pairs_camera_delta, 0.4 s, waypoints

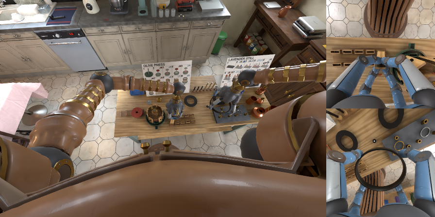R 416 -34 810, 0 42 91, 37 84 -39, 140, tips 0 -80 179, 79 0 179, 0 80 179, -80 -1 179. L 79 66 894, -4 66 75, -61 58 -54, 7, tips 0 13 177, 11 3 176, -2 -13 177, -13 -2 177. Base. Camera 1743, 0 -42 -91

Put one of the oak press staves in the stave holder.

R: position x=-1 y=+0 z=-1 rotation rx=-0.1 ry=+0.5 rz=-0.2 grip=-15 thumb thumb_x=+0 thumb_y=+20 thumb_z=-2 index index_x=-35 index_y=+4 index_z=-5 middle middle_x=+0 middle_y=-35 middle_z=-4 ring ring_x=+36 ring_y=+4 ring_z=-5 | L: position x=-6 y=+21 z=-8 rotation rx=+14.1 ry=+2.4 rz=-1.5 grip=-7 thumb thumb_x=-2 thumb_y=-26 thumb_z=-19 index index_x=-30 index_y=-21 index_z=-24 middle middle_x=+11 middle_y=+35 middle_z=-29 ring ring_x=+35 ring_y=+21 ring_z=-30 | base forward=+0 left=+0 turn_left=+0.0
